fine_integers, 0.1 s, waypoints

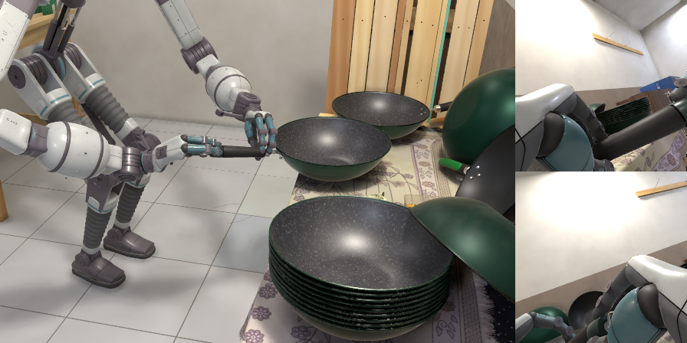R 554 -161 679, 71 68 -18, 61 -47 63, 25, tips 21 28 153, 30 72 155, 6 75 155. L 656 -54 650, 42 -67 -61, -58 32 -75, 23, tips 21 -36 153, 29 -79 154, 6 -79 154. Base. Camera 1251 -1411 1347, -36 81 -46, 91 42 2
55408,-16121,67894,-17678,-15860,-19865,2528,2141,2780,15319,2972,7200,15485,586,7496,15503,65571,-5449,64951,-11665,24739,-13307,2283,2132,-3586,15293,2894,-7875,15437,566,-7943,15363,0,0,0

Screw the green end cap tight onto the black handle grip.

55326,-15896,67816,-19125,-10765,-17695,1082,2181,3892,15124,2998,6632,15303,628,6831,15230,65572,-5457,65187,-11756,24631,-13316,895,2501,-5757,14613,2889,-6484,14985,614,-7376,15153,89,-57,5
